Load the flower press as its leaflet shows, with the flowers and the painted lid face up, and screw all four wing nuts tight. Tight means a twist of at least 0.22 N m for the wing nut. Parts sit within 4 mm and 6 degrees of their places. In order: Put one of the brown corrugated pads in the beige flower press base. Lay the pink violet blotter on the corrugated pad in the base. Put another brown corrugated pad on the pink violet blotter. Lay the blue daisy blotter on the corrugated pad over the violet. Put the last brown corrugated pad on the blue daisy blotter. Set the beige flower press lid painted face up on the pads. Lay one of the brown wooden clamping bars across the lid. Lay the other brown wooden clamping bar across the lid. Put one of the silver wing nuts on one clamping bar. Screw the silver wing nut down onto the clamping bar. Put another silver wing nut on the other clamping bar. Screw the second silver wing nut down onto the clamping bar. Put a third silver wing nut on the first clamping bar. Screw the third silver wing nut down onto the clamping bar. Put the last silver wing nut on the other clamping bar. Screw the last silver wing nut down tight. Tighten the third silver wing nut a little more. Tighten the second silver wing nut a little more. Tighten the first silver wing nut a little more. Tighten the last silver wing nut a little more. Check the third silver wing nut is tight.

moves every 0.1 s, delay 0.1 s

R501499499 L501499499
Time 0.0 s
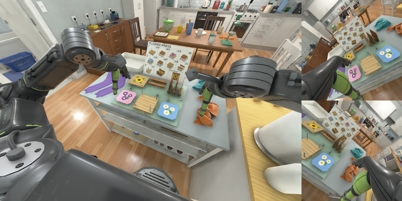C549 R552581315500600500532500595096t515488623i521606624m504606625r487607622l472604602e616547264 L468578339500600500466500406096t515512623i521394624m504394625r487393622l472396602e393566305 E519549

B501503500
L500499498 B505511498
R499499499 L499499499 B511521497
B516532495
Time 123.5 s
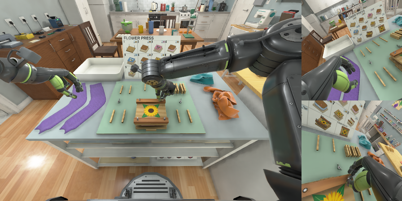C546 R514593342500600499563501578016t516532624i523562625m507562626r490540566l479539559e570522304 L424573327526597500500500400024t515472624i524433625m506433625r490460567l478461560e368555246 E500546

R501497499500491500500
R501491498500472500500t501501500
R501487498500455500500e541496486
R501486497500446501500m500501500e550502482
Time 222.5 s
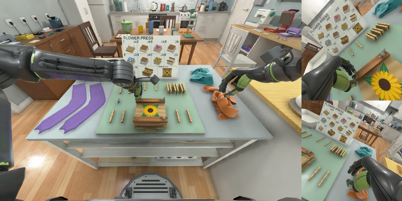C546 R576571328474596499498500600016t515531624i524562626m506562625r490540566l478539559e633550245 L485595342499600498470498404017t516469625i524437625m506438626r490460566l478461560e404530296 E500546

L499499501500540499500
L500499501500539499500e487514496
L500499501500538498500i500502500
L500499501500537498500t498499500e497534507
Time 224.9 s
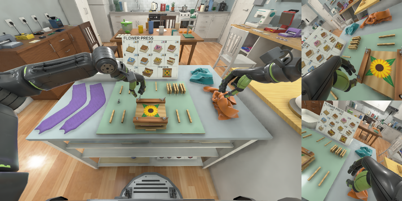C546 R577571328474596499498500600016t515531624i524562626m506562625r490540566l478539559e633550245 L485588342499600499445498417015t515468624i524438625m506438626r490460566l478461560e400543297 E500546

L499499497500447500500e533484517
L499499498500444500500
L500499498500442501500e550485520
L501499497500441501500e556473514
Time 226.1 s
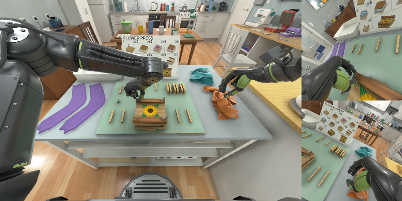C546 R576571328474596499498500600016t515531624i524562626m506562625r490540566l478539559e633550245 L485595341499600498562499422016t516469624i524438625m506438626r490460566l478461560e426523303 E500546

L498500500500559500500
L498500501500557499500t497499500
L499499501500554499500e457516483
L499499501500548499500
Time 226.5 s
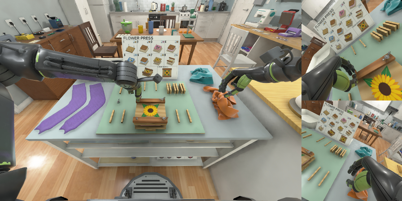C546 R576571328474596499498500600016t515531624i524562626m506562625r490540566l478539559e633550245 L485595342499600498482498402016t517469624i524437625m506438626r490460566l478461560e406529297 E500546

L499499501500543499500t496500500i500501500
L500499501500540499500
L500499501500538499500i500502500
L500499501500537499500
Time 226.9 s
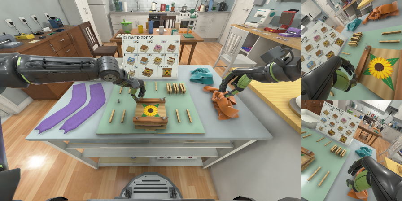C546 R577571328474596499498500600016t515531624i524562626m506562625r490540566l478539559e633550245 L485595342499600498432498427017t515469625i524436626m506438626r490460566l478461560e399533294 E500546

L500498501500537499500
L500499501500540499500i499502500
L500499500500544499500t498499499i499502499
L501499500499547499500t499499499i499503499
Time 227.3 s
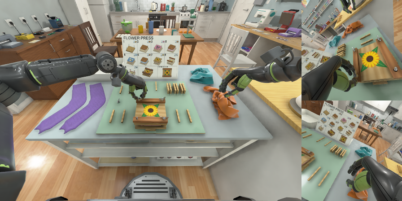C546 R577571328474596499498500600016t515531624i524562626m506562625r490540566l478539559e633550245 L486595343499600499403499474017t514469625i524437626m506438626r490460566l478461560e399543297 E500546

L502499499499552500500t499499499e537513523
L502499498500557500500i500503499
L501498498500559500500
L501498497499557500500e558500519
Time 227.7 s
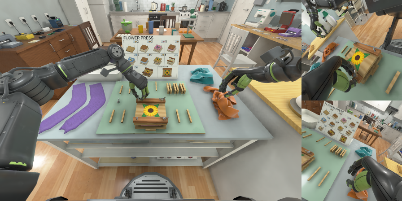C546 R577571328474596499498500600016t515531624i524562626m506562625r490540566l478539559e633550245 L486595343499600500412500548017t514469624i523437626m506438626r490460566l478461560e414550306 E500546

L500498497499538500500
L499498498500515500500t500498500
hold
hold
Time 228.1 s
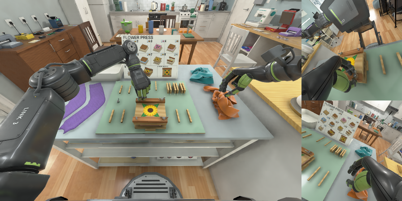C546 R576571328474596499498500600016t515531624i524562626m506562625r490540566l478539559e633549245 L487594342500600499451501587017t514470624i523438625m506438626r490460566l478461560e428550311 E500546

hold
Lt500499500
L499498499500498500500
L499493500500479501500t501499500i501502500
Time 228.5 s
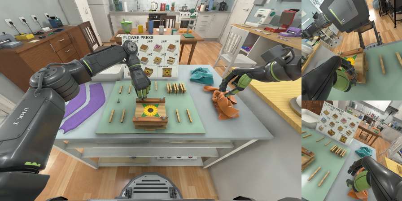C546 R576571328474596499498500600016t515531624i524562626m506562625r490540566l478539559e633549245 L487594342500600499451501587015t514468624i523438625m506438626r490460566l478461560e428550311 E500546

L498488501500457501500
L497485500500445500500i500499500e449491482
L497485500501442499500t500501500e449484477
L498489499501443499500e456480475
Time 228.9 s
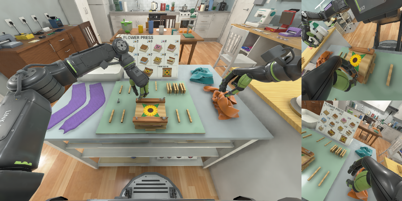C546 R576571328474596499498500600016t515531624i524562626m506562625r490540566l478539559e633550245 L486591343498600499409499541014t515468624i524439625m506438626r490460566l478461560e410546304 E500546

L498494498500446499500e466478476
L498495498500451499500e476472478
L498496499501457499500e487469482
L498498498501460499500e495471486
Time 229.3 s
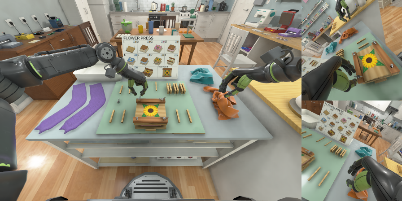C546 R577571328474596499498500600016t515531624i524562626m506562625r490540566l478539559e633550245 L486588343498600499406498466016t515469624i524438625m506438626r490460566l478461560e399535295 E500546

L498499497501460500500
L499498498500461500500
L499499498500461500500e511484501
L499500497500457500500e514502511
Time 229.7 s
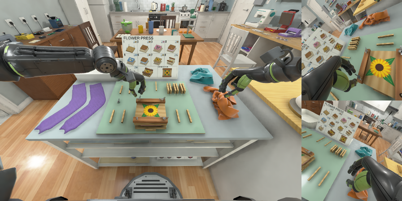C546 R577571328474596499498500600016t515531624i524562626m506562625r490540566l478539559e633550245 L485588342499600499434498425016t515469624i524438625m506438626r490460566l478461560e401526292 E500546

L499500498501451500500e524503517
L499499498501446500500
L500498497500442501500
L500499497500441501500e556483515
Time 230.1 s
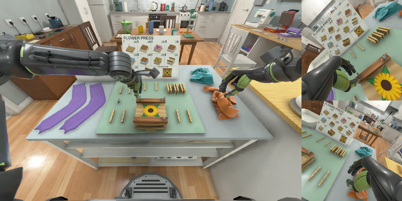C546 R577571328474597499498500600016t515531624i524562626m506562625r490540566l478539559e633550245 L485588342499600499499499400016t515469624i524438625m506438626r490460566l478461560e411525298 E500546

L500501497500441501500
L500502497500444501500e551497511
L501504497500450500500
L501508498500472500500e523512509
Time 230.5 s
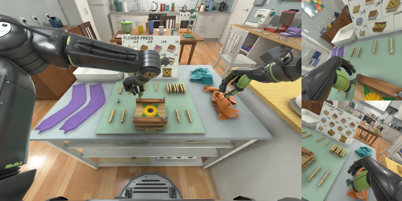C546 R576571328474596499498500600016t515531624i524562626m506562625r490540566l478539559e633550245 L485589341499600499580500441016t515469624i524438625m506438626r490460566l478461560e436521304 E500546

L499516499499504501500e498513506
L497516499499532500500e478506500
L497509499500549500500e462500493
L498501500500557499500e452500488
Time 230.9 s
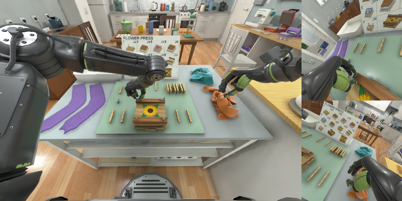C546 R576571328474596499498500600016t515531624i524562626m506562625r490540566l478539559e633550245 L485595341499600498570499429016t515469624i524438625m506438626r490460566l478461560e429524304 E500546

L498499500499559499500
L498499501500558500500e448510483
L499499501500555500500
L499499501500552499500t498499500
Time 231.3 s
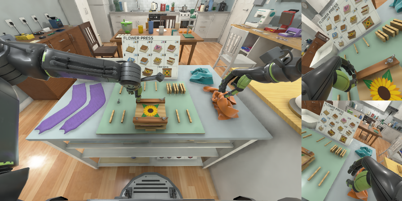C546 R576571328474596499498500600016t515531624i524562626m506562625r490540566l478539559e633550245 L485595342498600498492498400017t517469624i524437625m506438626r490460566l478461560e408528298 E500546

L499499501500546499500e472514487
L499498501500541499500t497499500
L500498501500538499500
L500498501499538499500
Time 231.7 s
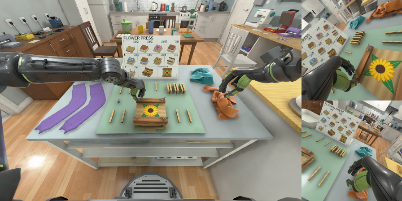C546 R576571328474596499498500600016t515531624i524562626m506562625r490540566l478539559e633550245 L485595342498600499438498422017t516469625i524437625m506438626r490460566l478461560e400532295 E500546

L500498501499538499500e496535507
L501499501499540499500i500502500e501547511
L501499500499544499500t498498499e513552516
L501499500499549499500e526540519
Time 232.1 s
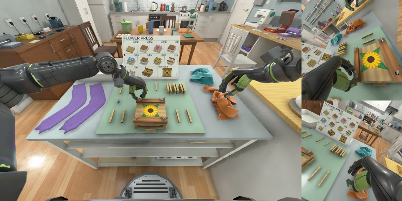C546 R577571328474596499498500600016t515531624i524562626m506562625r490540566l478539559e633550245 L486595343498600499405498468017t515469625i524437625m506438626r490460566l478461560e399546297 E500546

L501499500499554499500
L502499499499558499500i500502500
L502499498499559500500
L502498497499558500500t498500500
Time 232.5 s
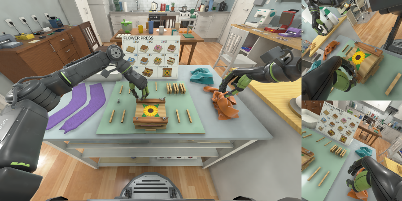C546 R577571328474596499498500600016t515531624i524562626m506562625r490540566l478539559e633550245 L486595343499600499416500554015t515468624i524437626m506438626r490460566l478461560e419558308 E500546

L500494497499526500500t498500500
L499488499500480500500
L496484500501451501500i500500499
L496485500500443501500t501500500i500499500e451494481
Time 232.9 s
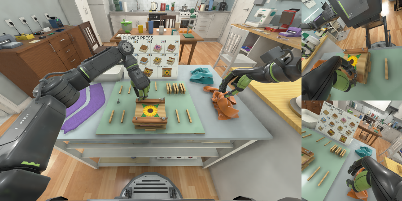C546 R576571328474596499498500600016t515531624i524562626m506562625r490540566l478539559e633550245 L486593343499600499422500563015t513468624i524439626m506438626r490460566l478461560e417557307 E500546

L498488499500443500500
L499492499500444499500t502500500i500499500
L499496499501447499500
L498497498501452500500
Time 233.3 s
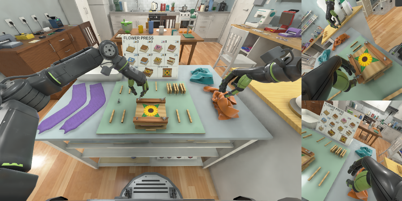C546 R577571328474596499498500600016t515531624i524562626m506562625r490540566l478539559e633550245 L486589343498600499401498485015t515468624i524438625m506438626r490460566l478461560e401553299 E500546

L498498498500455500500
L498498498500455499500e495478494
L498499498501454500500
L498499497501453500500
